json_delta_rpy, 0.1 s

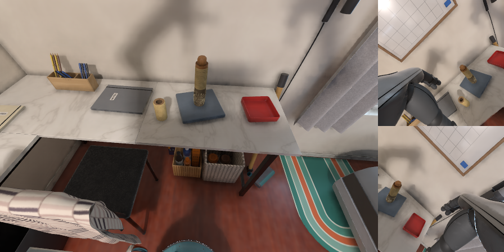R 515 -264 571, 0 0 -100, 100 0 0, 96, tips 15 -12 123, 21 106 124, 4 106 125. L 459 124 555, 0 0 -100, -100 0 0, 96, tips 15 12 123, 21 -106 124, 4 -106 125. Base. Head 5 50. Camera 150 9 582, 64 5 -76, 8 -100 0

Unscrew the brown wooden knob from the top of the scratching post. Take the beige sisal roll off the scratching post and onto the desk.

{"left": {"position": {"x": 0.3, "y": -0.3, "z": 0.0}}, "base": {"forward": 18.0, "left": -4.2, "turn_left": 0.0}}
